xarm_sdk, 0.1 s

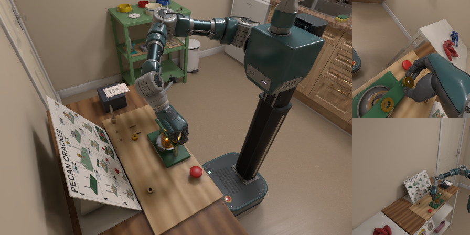R 491 67 137, 0 0 -100, -43 90 0, 22, tips 14 25 124, 24 62 125, 6 63 124, -10 43 56, -22 42 51. Base. Camera 728 528 746, -32 -64 -70, -90 44 2
arm.set_servo_cartesian([491.3, 66.7, 137.1, -179.8, 0.2, -154.7])
arm.set_gripper_position(199)
arm.move_thumb(14.0, 25.2, 124.3)
arm.move_index(23.8, 62.1, 125.0)
arm.move_middle(6.3, 63.1, 124.0)
arm.move_ring(-9.8, 43.1, 56.2)
arm.move_little(-21.8, 41.8, 51.0)
base.move(0.0, 0.0, 0.0)

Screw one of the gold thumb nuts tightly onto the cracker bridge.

arm.set_servo_cartesian([492.0, 67.3, 137.7, -180.2, 0.6, -179.4])
arm.set_gripper_position(69)
arm.move_thumb(16.5, 37.0, 121.6)
arm.move_index(22.8, 57.4, 123.4)
arm.move_middle(6.0, 57.6, 121.9)
arm.move_ring(-10.0, 43.0, 56.0)
arm.move_little(-21.1, 40.9, 51.6)
base.move(0.0, -0.1, 0.0)
